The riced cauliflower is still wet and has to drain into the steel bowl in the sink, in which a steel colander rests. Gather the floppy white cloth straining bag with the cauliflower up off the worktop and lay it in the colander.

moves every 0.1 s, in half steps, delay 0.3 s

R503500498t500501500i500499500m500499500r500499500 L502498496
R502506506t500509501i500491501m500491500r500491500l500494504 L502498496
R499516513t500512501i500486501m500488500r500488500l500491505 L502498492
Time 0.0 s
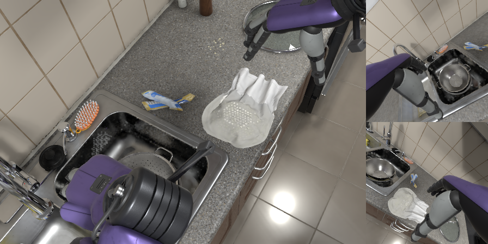C558 R552686406501600500416500554168t526481716i537682718m507683719r478684713l451681680e683680389 L453686313500600500584500446168t526519716i537318718m507317719r478316713l451319680e439640183

R492532524t500514501i500487500m500488500r500488500l500493504 L500498486
R486548538t500506500i500496500m500495500r500495500 L497498481
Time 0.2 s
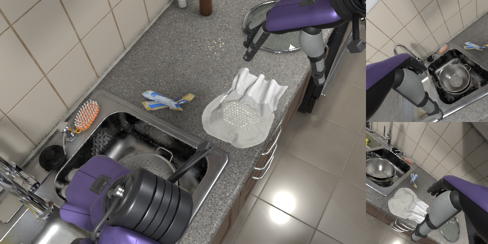C558 R552686406501600500416500554168t526483716i537681719m507682719r478683713l451681680e683680389 L453686313500600500584500446168t526519716i537318718m507317719r478316713l451319680e439640183

R481560548t500505500i500497500m500495500r500495500l501498501 L496498476
R478566555501500502500m500499500r500496500l501495502 L496498472
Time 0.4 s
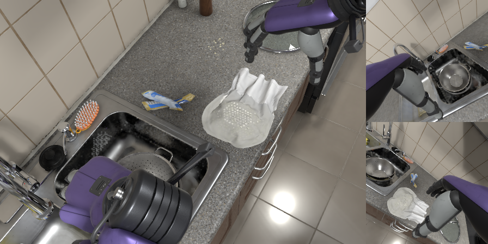C558 R551689408501600500416501554153t527492717i537670720m507673719r478673713l451674684e683680389 L453686312500600500584500446168t526519716i537318718m507317719r478316713l451319680e438640182

R478572555t500509501i500493500m500497500 L494498466
R477574553t500503500i500499500m500499500 L491498461
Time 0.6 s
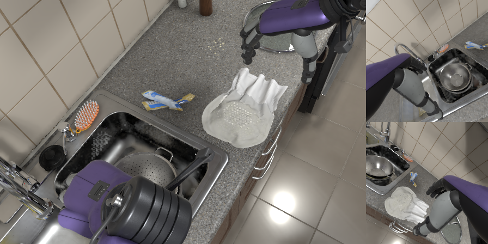C558 R549695413501600499416502554146t527497718i537668719m507670719r478670713l451672685e683682389 L452686310499600501584501446168t526519716i537318718m507317719r478316713l451319680e437641181

R477576549505500504500t500499500i500501500m500497500 L493498459
R481582544 L493498459
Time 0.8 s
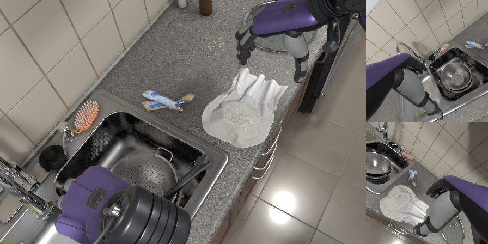C558 R546702419502600499415502553142t527499718i537665719m507668719r478667713l452668686e682684388 L452686307499600501584501446168t526519716i537318718m507317719r478316713l451319680e436641178

R489586534505500504500 L495498463e487508473
R492586524 L495498467
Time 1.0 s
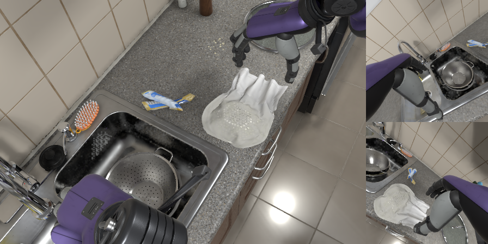C558 R543710425502600498415503553136t527503718i537663719m507667719r478666713l452667687e681687388 L450686302499600501584501446168t526519716i537318718m507317719r478316713l451319680e434642174

R497576514 L496496472
R502564506 L496496476
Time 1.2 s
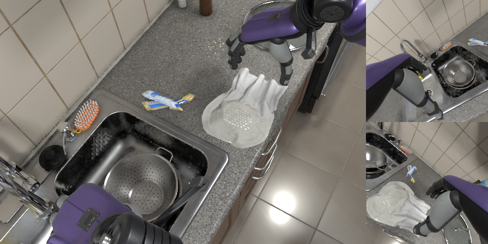C558 R541720429502600498415503552139t526500718i537665719m507665719r478666713l452667687e680691388 L449686298499600501584501446168t526519716i537318718m507317719r478316713l451319680e432643170

R503546501 L500496481
R503532498 L501498487
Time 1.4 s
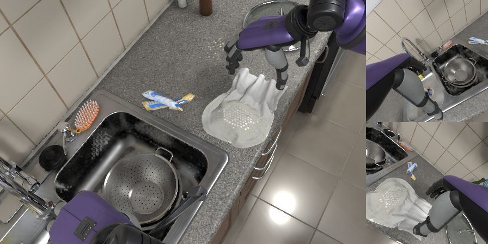C558 R540731432502600499415502552139t526499718i537665719m507665719r478666713l452667687e682694387 L448686294499600501584501446168t526519716i537318718m507317719r478316713l451319680e430642166

R504516499 L502498492
R504506499501500502500
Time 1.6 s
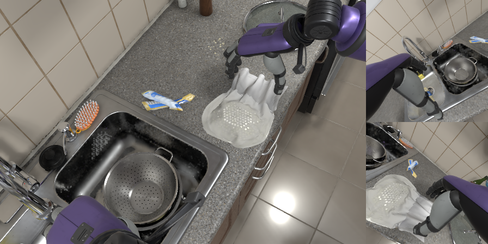C558 R539737432501600499415501552139t526499718i537665719m507665719r478666713l452667687e684695386 L448686292500600501584501446168t526519716i537318718m507317719r478316713l451319680e430643164

hold
hold
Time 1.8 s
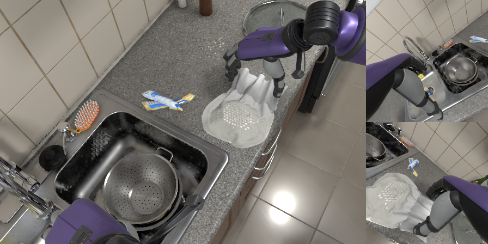C558 R539739433501600500415501553139t526499718i537665719m507665719r478666713l452667687e684695386 L448686291500600501584500446168t526519716i537318718m507317719r478316713l451319680e429643164

L502498499
hold
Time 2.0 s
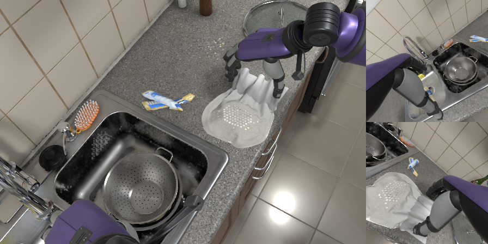C558 R539739433500600500415500552139t526499718i537665719m507665719r478666713l452667687e685695385 L448686291500600500584500446168t526519716i537318718m507317719r478316713l451319680e429643164

R506498498
R509496499 L505496497
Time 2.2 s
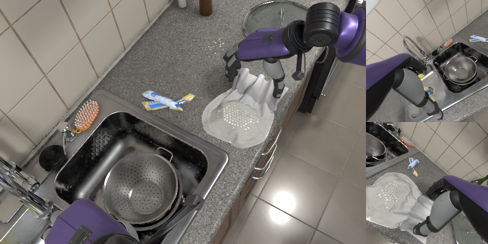C558 R539739433500600500415500552139t526499718i537665719m507665719r478666713l452667687e685695385 L448686291500600500584500446168t526519716i537318718m507317719r478316713l451319680e429642164

hold
hold
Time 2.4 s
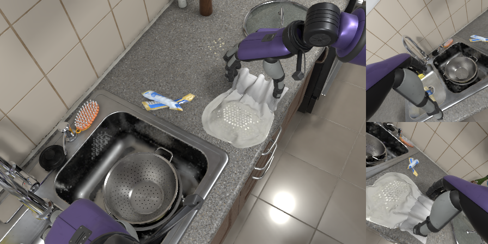C558 R539739433500600500415500552139t526499718i537665719m507665719r478666713l452667687e685695385 L448686291500600500584500446168t526519716i537318718m507317719r478316713l451319680e429642164

hold
hold
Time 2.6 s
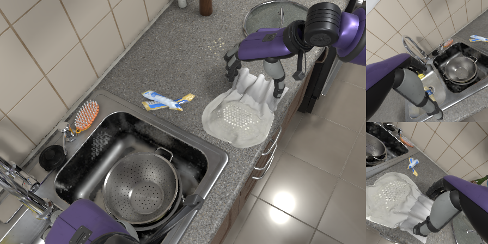C558 R540739432500600500415500552139t526499718i537665719m507665719r478666713l452667687e686694385 L448686291500600500584500446168t526519716i537318718m507317719r478316713l451319680e429642164

hold
hold
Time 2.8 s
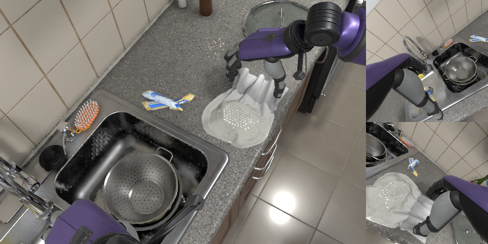C558 R540739432500600500415500552139t526499718i537665719m507665719r478666713l452667687e686694385 L448686291500600500584500446168t526519716i537318718m507317719r478316713l451319680e429642164

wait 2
R504502499
R506506498
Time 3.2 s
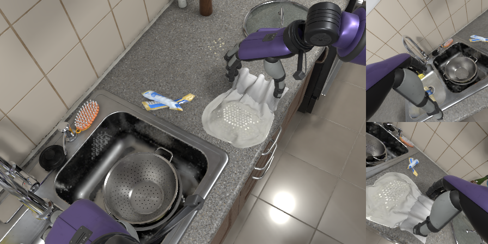C558 R540739432500600500415500552139t526499718i537665719m507665719r478666713l452667687e686694385 L448686291500600500584500446168t526519716i537318718m507317719r478316713l451319680e429642164

R506510498
R504510499
R504510499
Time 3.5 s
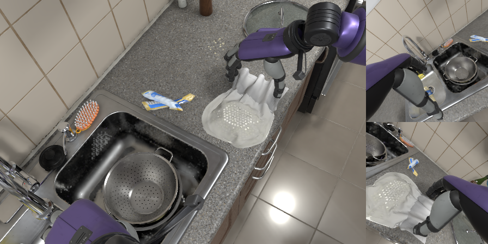C558 R540739432500600500415500552139t526499718i537665719m507665719r478666713l452667687e686694385 L448686291500600500584500446168t526519716i537318718m507317719r478316713l451319680e429642164

R504510499
R504510499
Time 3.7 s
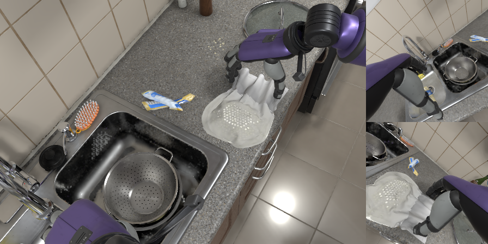C558 R540741432500600500415500552139t526499718i537665719m507665719r478666713l452667687e686694385 L448686291500600500584500446168t526519716i537318718m507317719r478316713l451319680e429642164

R504510499
R504510499
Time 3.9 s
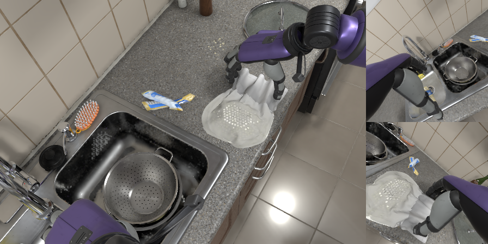C558 R540742432500600500415500552140t526499718i537665719m507665719r478666713l452667687e686695385 L448686291500600500584500446168t526519716i537318718m507317719r478316713l451319680e429642164

R503498498
L502500499
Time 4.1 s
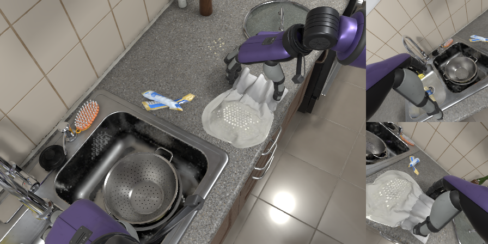C558 R540743432500600500415500552140t526499718i537665719m507665719r478666713l452667687e686695385 L448686291500600500584500446168t526519716i537318718m507317719r478316713l451319680e429642164

hold
hold
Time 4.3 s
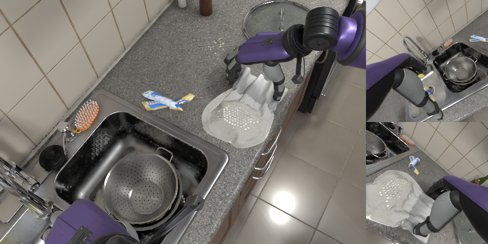C558 R540743432500600500415500552140t526499718i537665719m507665719r478666713l452667687e686695385 L448686291500600500584500446168t526519716i537318718m507317719r478316713l451319680e429642164

hold
hold
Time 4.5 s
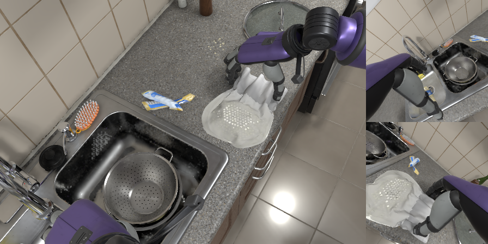C558 R540743432501600500415501552140t526499718i537665719m507665719r478666713l452667687e686695385 L448686291500600500584500446168t526519716i537318718m507317719r478316713l451319680e429642164

R506500501t500508500i500493500m500492500r500493500l500480504
Rt500512500i500488500m500488500r500488500l500476504
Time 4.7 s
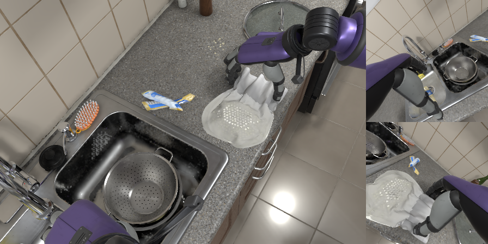C558 R540743432501600500415500552140t526499718i537665719m507665719r478666713l452667687e686695385 L448686291500600500584500446168t526519716i537318718m507317719r478316713l451319680e429643164

Rt500512500i500488500m500488500r500488500l500480503
Rt500512500i500488500m500488500r500488500l500486501
R504500499t500512500i500488500m500488500r500488500l500487500
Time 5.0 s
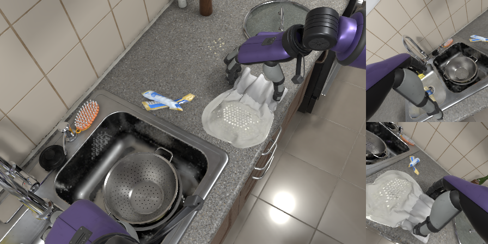C558 R540743432501600500415500552137t527500718i537663719m507663719r478665713l452662688e686695385 L448686291500600500584500446168t526519716i537318718m507317719r478316713l451319680e429643164

Rt500512500i500488500m500488500r500488500l500489500
Rt500511500i500488500m500488500r500488500l500489500
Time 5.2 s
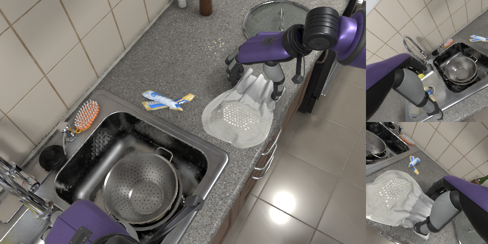C558 R540743432501600500415501553120t527508718i537654719m507654719r478655713l452644691e686695385 L448686291500600500584500446168t526519716i537318718m507317719r478316713l451319680e429642164

Rt500512500i500488500m500488500r500488500l500495500
Rt500512500i500488500m500488500r500488500l500495500
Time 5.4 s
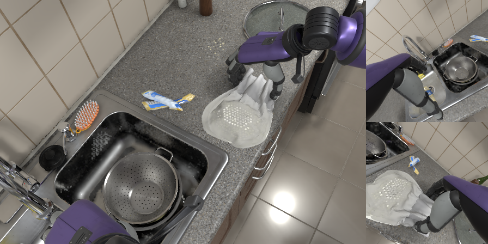C558 R540743432501600500415501553103t526515717i537644719m507644719r478646713l452633691e686695385 L448686291500600500584500446168t526519716i537318718m507317719r478316713l451319680e429642164

Rt500512500i500488500m500488500r500488500l500496500
Rt500511500i500488500m500488500r500488500
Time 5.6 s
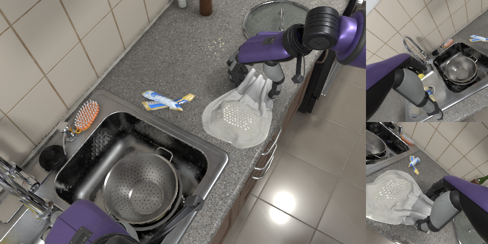C558 R540743432501600500415501553094t526519717i537639719m507639719r478640713l452629691e686695385 L448686291500600500584500446168t526519716i537318718m507317719r478316713l451319680e429642164

Rt500512500i500495500m500495500r500495500
Rt500512500i500494500m500495500r500495500
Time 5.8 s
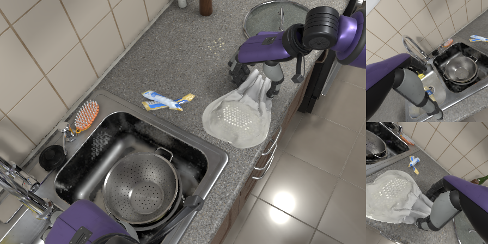C558 R540743432501600500415501553080t526525718i537631720m507631719r478632713l452626691e686695385 L448686291500600500584500446168t526519716i537318718m507317719r478316713l451319680e429642164

Rt500513500r500497500
Rt500506499i500495499r500492500l500495500
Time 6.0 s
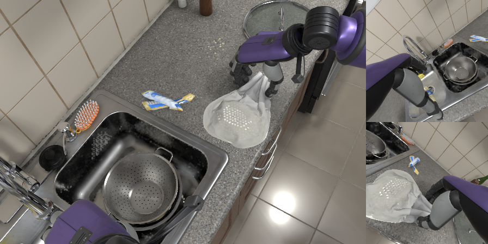C558 R540743432501600500415501553064t526531718i537622720m507621719r478623713l452623691e686695385 L448686291500600500584500446168t526519716i537318718m507317719r478316713l451319680e429642164

Rt501518496i500488497m500493498r500491500l500492500
Rt502528493i500483496m500489497r500492500l500492500
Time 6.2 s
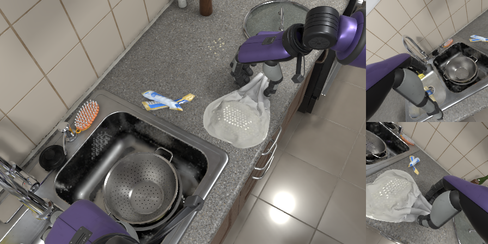C558 R540743432501600500415501553059t526536718i537621720m507621719r478622713l452623691e686695385 L448686291500600500584500446168t526519716i537318718m507317719r478316713l451319680e429642164

Rt502527493i499485496
R504500499t502520495i499489498m500493499r500496500l500497500
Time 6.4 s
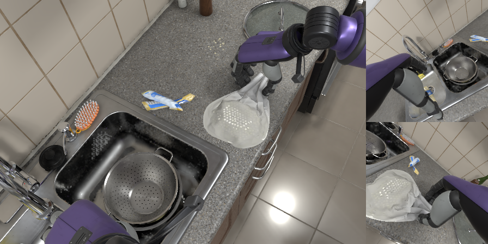C558 R540743432501600500415501553051t526541718i537618719m507618719r478618713l452621691e686695385 L448686291500600500584500446168t526519716i537318718m507317719r478316713l451319680e429642164

Rt501515496i499489498m500494499r500496500l500496500
Rr500496500l500496500
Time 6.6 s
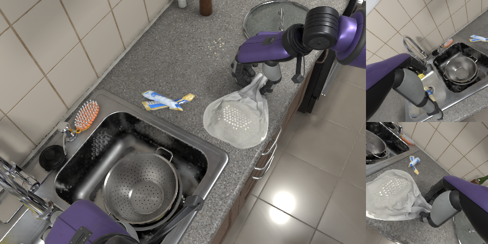C558 R540743432501600500415501552030t527554715i537608717m507612718r478612713l452615691e686695385 L448686291500600500584500446168t526519716i537318718m507317719r478316713l451319680e429643164

Rt502516496i500487497m500494499r500495500l500495500
Rt502516495i500486496m500494499r500496500l500496500
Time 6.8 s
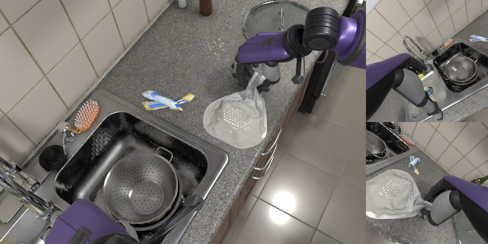C558 R540743432500600500415500552019t528562713i536606717m507608717r478610713l452613691e686695385 L448686291500600500584500446168t526519716i537318718m507317719r478316713l451319680e429643164

Rt502516495i500485496m500493499r500496500l500496500
Rt502517495i499484496m500493499r500497500l500497500
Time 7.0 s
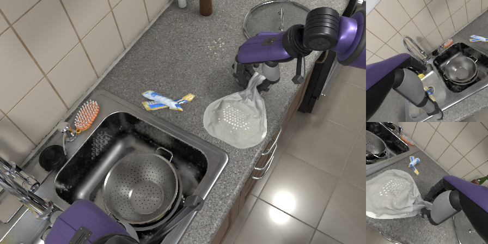C558 R540743432500600500415500552016t527563713i536605718m507606717r478607713l452610691e687695385 L448686291500600500584500446168t526519716i537318718m507317719r478316713l451319680e429642164

Rt502518494m500493498r500497500l500497500
Rt502520494i499483495m500492498r500497500l500497500
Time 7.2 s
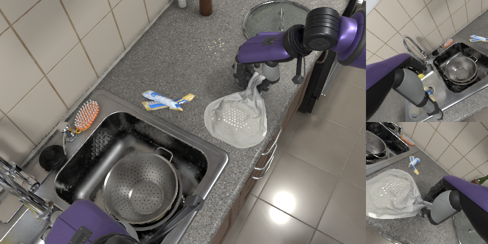C558 R540743432500600500415500552014t527564714i537604718m507604717r478603713l451607691e687695385 L448686291500600500584500446168t526519716i537318718m507317719r478316713l451319680e429642164

Rt503521494i499483495r500497500l500497500
Rm501491497
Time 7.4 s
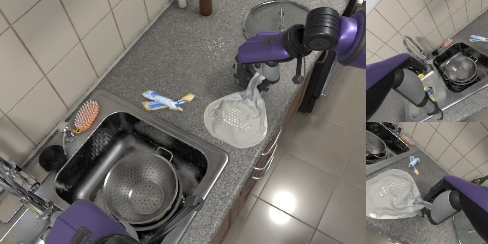C558 R540743432500600500415500552014t527564714i537604719m507603718r478602713l451605691e687695385 L448686291500600500584500446168t526519716i537318718m507317719r478316713l451319680e429642164

Rt504522493i499482494m501491497r500497500l501498500
Rt504523492i499481494m501491497l501498500
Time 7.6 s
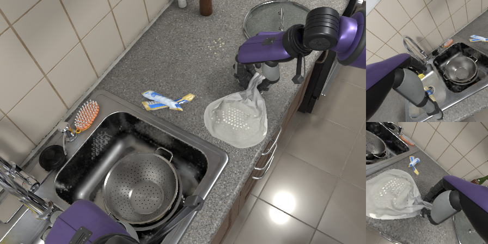C558 R540743432500600500415500552014t525563714i536603719m507603718r478600713l451604691e687695385 L448686291500600500584500446168t526519716i537318718m507317719r478316713l451319680e429642164

R504490499t504524492m500491497r500498500l500498500
R504476499m500491497r500498500l500498500
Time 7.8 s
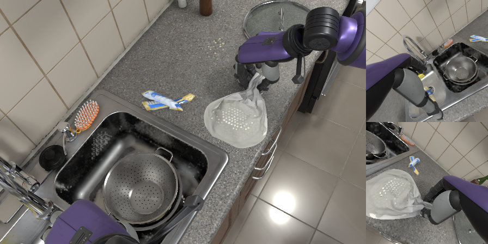C558 R540743432500600500415500552013t525563715i536602719m507601718r478598713l451601691e687695385 L448686291500600500584500446168t526519716i537318718m507317719r478316713l451319680e429642164

R502456496t504525492i499481494m500490497l500498500
R501438490r500498500
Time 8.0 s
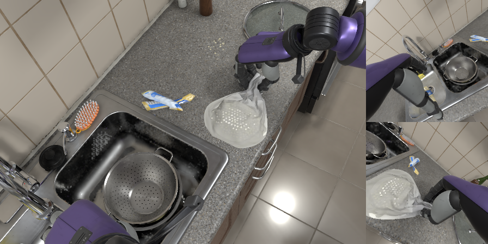C558 R540743432500600500415500552013t525563715i536602719m507601719r478597713l452600691e687695385 L448686291500600500584500446168t526519716i537318718m507317719r478316713l451319680e429642164

R495422482t504526491i499480493m501490496l500498500
R488410474t505527491m501489496r500498500
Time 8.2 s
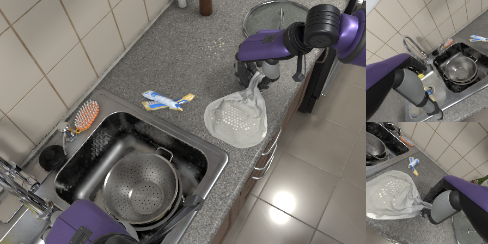C558 R540738432500600500415500552012t525563715i536602720m507600719r478595713l452599691e686694385 L448686291500600500584500446168t526519716i537318718m507317719r478316713l451319680e429643164

R484404468i499479493
R480402463500498500500l500499500
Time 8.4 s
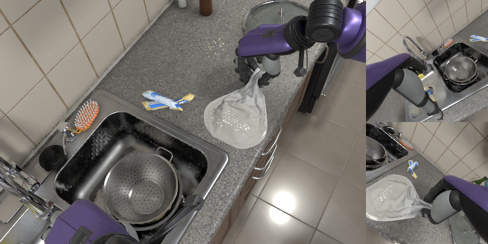C558 R539732431500600500415500553012t525563715i537602720m507600720r478594713l452598691e685694386 L448686291500600500584500446168t526519716i537318718m507317719r478316713l451319680e429642164

R474406457500496500500
R468410454500494500500t503528491i498479493m500489496r500499500l500499500
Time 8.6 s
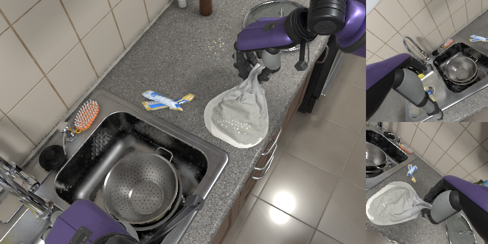C558 R537723428500600500415500553012t525563716i537602720m507600720r478593713l452597691e681694387 L448686291500600500584500446168t526519716i537318718m507317719r478316713l451319680e429642164

R455418448497494499500i498478492l500499500
R444428443497494499500t503529490r500499500l500499500
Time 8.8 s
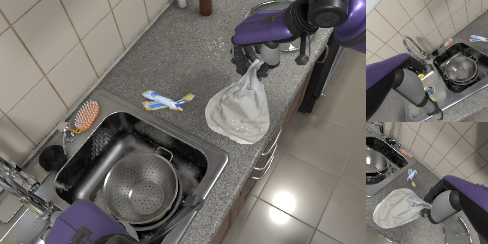C558 R534710423500600501415499552012t526562716i537601721m507599720r478593713l452596691e671694390 L448686291500600500584500446168t526519716i537318718m507317719r478316713l451319680e429642164

R434446438500492500500t503531490i499478492m501489496r500498500l500498500
R427462435501492502500
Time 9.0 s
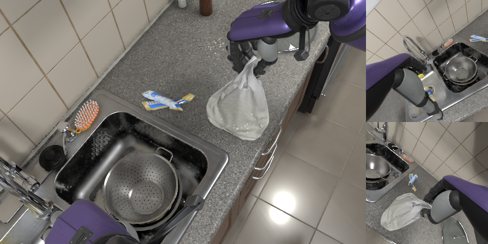C558 R531703419500600501414499551012t526562716i537601721m507599720r478592713l452596691e667694391 L448686291500600500584500446168t526519716i537318718m507317719r478316713l451319680e429642164

R421478434499492503500
R419488434498490504500t503531489i499476492m501489495r500499500l500499500
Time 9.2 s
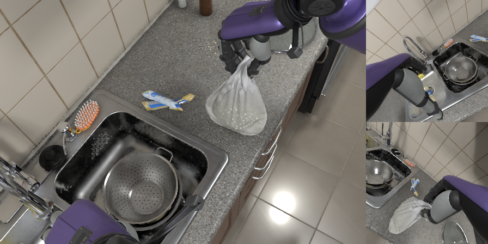C558 R522696411501600500413500549012t526561717i536601721m507597719r478592713l452595691e650694393 L448686291500600500584500446168t526519716i537318718m507317719r478316713l451319680e429642164

R417494435499492503500t502531489m501488495
R418496436499492503500
